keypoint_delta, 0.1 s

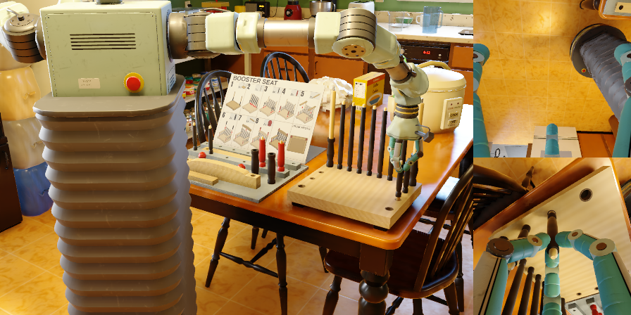R 450 556 1331, 0 100 0, -99 0 10, 8, tips 0 -11 145, 11 6 145, -10 6 145. L -550 248 1763, 0 100 0, 100 0 -2, 142, tips 0 82 147, 71 -41 147, -71 -41 147. Base. Camera 712, -1 36 93, 100 2 0

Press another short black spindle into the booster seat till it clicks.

R501507501506500499494500501t500519488i474485480m527486479 L500500500500500500500500500 B500500500
